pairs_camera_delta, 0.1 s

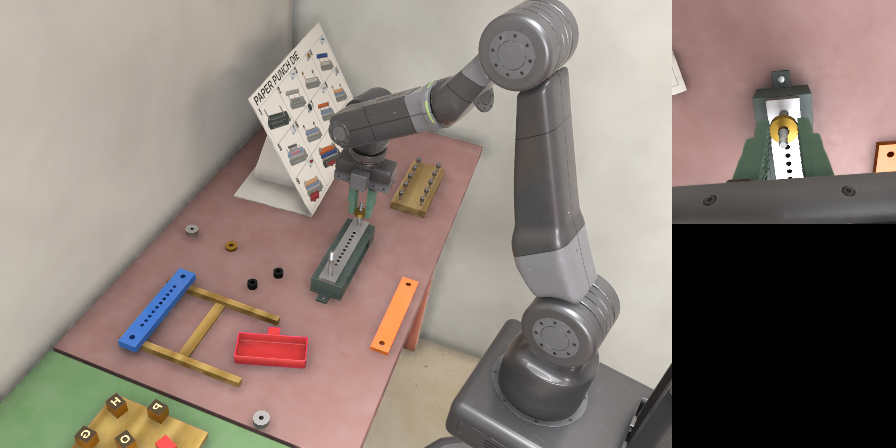R 50 -30 1312, -7 76 65, 93 29 -24, 23. Base. Camera 908, 7 -76 -65

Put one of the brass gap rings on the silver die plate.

position x=+0 y=+4 z=+4 grip=-23 | base forward=+0 left=+0 turn_left=+0.0
